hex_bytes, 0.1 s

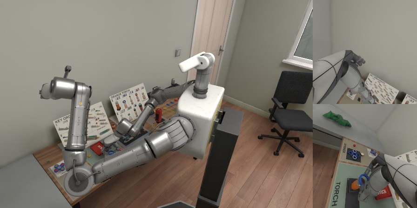R -256 1054 1027, 1 100 0, -95 1 -31, 21, tips 15 23 122, 18 74 123, 7 48 69, -11 45 62. L -422 503 867, 7 62 78, 100 -5 -6, 104, tips 9 10 133, 25 -112 135, 6 -113 135, -11 -113 131. Base. Camera 1152, 3 53 85, 100 -5 0

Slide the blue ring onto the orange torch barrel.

80180181B800800800F12800800800800800800800800800800800800800800800800800800000800800800800800800800800800800800800800800800
